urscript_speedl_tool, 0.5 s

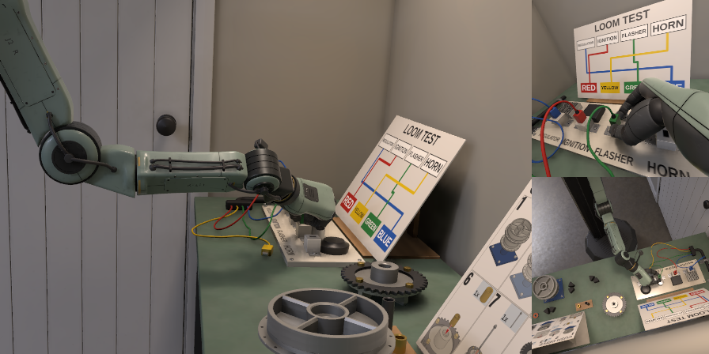R 109 372 1366, -6 68 73, 99 -4 12, 6, tips 23 38 148, 22 72 150, 9 54 76, -14 52 68. Base. Camera 431, 1 20 98, 100 -5 0

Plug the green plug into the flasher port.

speedl(in_tool([0.001, 0.001, -0.005, 0.00, 0.00, 0.00]), a=5)
rq_move(255)
set_thumb([0.000, 0.000, 0.000])
set_index([0.000, 0.000, 0.000])
set_middle([0.000, 0.000, 0.000])
set_ring([0.000, 0.000, 0.000])
set_base([0.000, 0.000, 0.000])
